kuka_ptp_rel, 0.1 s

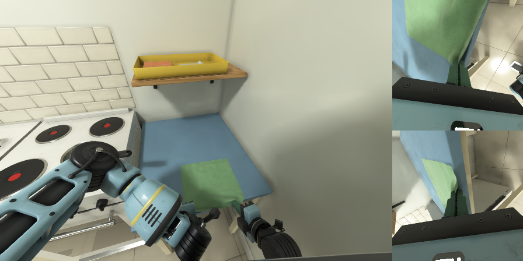R joints -13 6 -7 130 11 -45 81, 363 -179 813, 78 25 -58, -56 -13 -82, 2. L joints 95 3 -123 118 36 -92 50, 340 17 821, 56 8 -82, -81 -16 -57, 2. Torso joints 473. Base. Head -3 40. Camera 153 -5 1403, 76 -4 -64, -5 -100 0

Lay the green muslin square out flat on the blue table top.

R: PTP_REL {A1 -0.09, A2 -1.12, A3 -0.32, A4 1.07, A5 -2.10, A6 -1.17, A7 0.56}
R: GRIP(0.0)
L: PTP_REL {A1 -0.05, A2 -0.03, A3 -0.02, A4 -0.05, A5 0.00, A6 0.01, A7 0.00}
L: GRIP(0.1)
